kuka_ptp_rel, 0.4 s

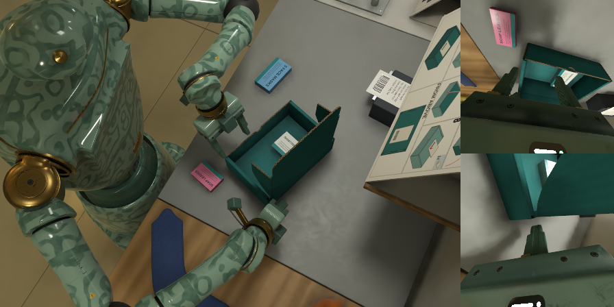R joints 86 48 -86 98 113 -44 78, 580 -107 58, 25 71 -66, 39 55 74, 0. L joints 84 20 -72 125 106 -127 108, 436 13 120, 31 -18 -93, 53 85 1, 73. Torso joints 217. Base. Camera 636 -414 1161, -18 35 -92, 97 23 -10

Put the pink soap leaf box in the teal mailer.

R: PTP_REL {A1 0.11, A2 0.03, A3 -0.02, A4 0.12, A5 -0.08, A6 -0.02, A7 0.17}
L: PTP_REL {A1 1.35, A2 -10.14, A3 -10.77, A4 1.58, A5 -2.66, A6 0.17, A7 15.87}
